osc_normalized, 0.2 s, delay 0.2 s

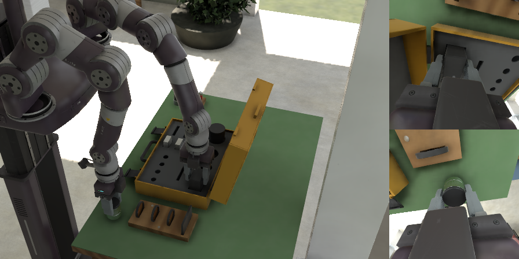R 257 -187 49, 0 -1 -100, -4 -100 1, 45. L 478 -29 74, 0 0 -100, -100 5 0, 48. Base. Camera 773 -1083 1177, -21 74 -64, 96 28 0

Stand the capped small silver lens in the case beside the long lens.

[0.040, 0.068, 0.100, 0.001, 0.001, 0.085, 0.17, -0.004, 0.018, 0.109, 0.000, 0.000, 0.007, -0.01, 0.000, 0.000, 0.000]
